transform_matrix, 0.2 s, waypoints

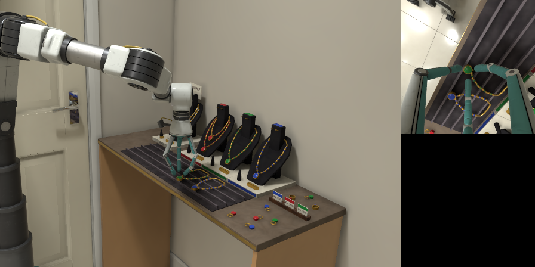R 502 -375 42, 0 0 -100, 99 -12 0, 31, tips 0 -22 199, 19 12 199, -19 11 199. Base. Camera -541 -1544 722, 66 68 -32, 72 -69 4
matrix: 0.122 0.993 -0.002 0.502 0.993 -0.122 0.004 -0.375 0.004 -0.002 -1.000 0.042; gripper: 0.031; thumb: 0.000 -0.022 0.199; index: 0.019 0.012 0.199; middle: -0.019 0.011 0.199
base: 0.000 0.000 0.000

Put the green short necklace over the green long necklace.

matrix: 0.122 0.993 0.001 0.501 0.993 -0.122 0.005 -0.375 0.005 0.001 -1.000 0.026; thumb: 0.000 -0.021 0.200
